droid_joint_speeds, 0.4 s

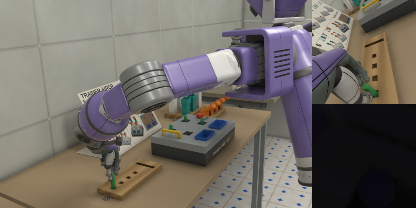R joints 91 43 -32 62 92 -115 -86, 528 -309 242, 0 0 -100, -26 97 0, 62, tips 15 8 125, 24 85 126, 6 85 126, -10 40 66. L joints 113 91 -116 92 132 -40 -75, 397 437 72, 0 -1 -100, -67 74 0, 20, tips 15 -29 124, 24 -64 125, 7 -65 125, -10 -40 66. Torso joints 409. Base. Camera -437 885 563, 77 -58 -27, -62 -79 -4

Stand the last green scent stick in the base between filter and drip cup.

[0.00, 0.00, 0.00, 0.00, 0.00, 0.00, 0.00, 0.35, 0.000, 0.000, 0.000, 0.000, 0.000, 0.000, 0.000, 0.000, 0.000, 0.000, 0.000, 0.000, -0.03, -0.03, -0.02, -0.03, 0.06, 0.03, -0.06, 0.81, 0.000, -0.006, 0.000, 0.000, 0.006, 0.000, 0.000, 0.005, 0.000, 0.000, 0.000, 0.000, 0.000, 0.000, 0.000, 0.000]
